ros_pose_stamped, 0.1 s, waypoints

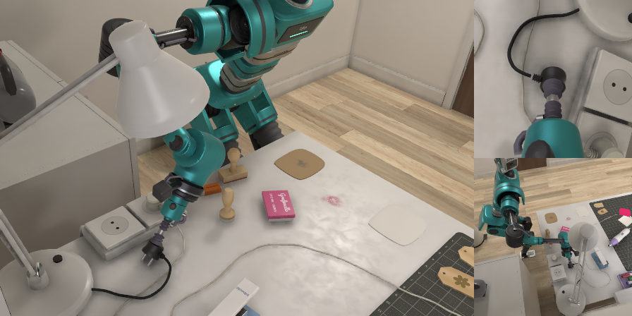R 356 -619 36, 6 -63 -78, -81 -48 32, 40. Camera 888 -941 663, -59 57 -58, 67 74 4
pose: {position: {x: 0.3560, y: -0.6189, z: 0.0360}, orientation: {x: 0.843, y: -0.422, z: 0.179, w: 0.282}}
gripper: {position: 0.0400}

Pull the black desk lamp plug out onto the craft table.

pose: {position: {x: 0.3553, y: -0.6073, z: 0.0530}, orientation: {x: 0.844, y: -0.424, z: 0.177, w: 0.278}}
